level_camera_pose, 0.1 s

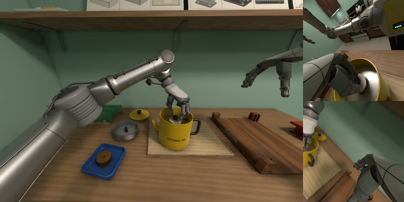R 433 119 380, 0 100 0, -24 0 97, 104, tips 9 -10 133, 25 112 135, 7 113 135, -11 113 131. L 115 259 401, 1 100 0, -78 1 62, 21, tips 15 -29 134, 26 -68 135, 6 -66 135, -12 -47 60. Base. Head -14 24. Camera 410, 0 41 91, 100 0 0
R608530345500600500476500597104t500500500i500500500m500500500r500500500 L529565350501600500422501562021t500500500i500500500m500500500r500500500 B500500500 E500500

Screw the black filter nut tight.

L529565350500600500430500572022i500499500m500499500 E499501
